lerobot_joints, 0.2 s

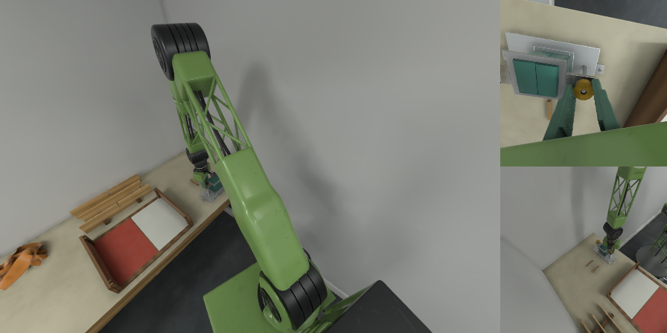R joints -4 46 123 0 12 138, 719 50 103, 0 0 -100, -72 69 0, 27. Torso joints 816. Camera 12 154 882, 63 -36 -69, -50 -87 0
{"j1.pos": -4.3, "j2.pos": 45.5, "j3.pos": 123.0, "j4.pos": 0.1, "j5.pos": 11.6, "j6.pos": 138.2, "grip.pos": 26, "t1.pos": 815.6}

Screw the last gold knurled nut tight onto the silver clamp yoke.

{"j1.pos": -4.4, "j2.pos": 45.5, "j3.pos": 122.9, "j4.pos": 0.4, "j5.pos": 11.7, "j6.pos": 157.2, "grip.pos": 17, "t1.pos": 815.6}
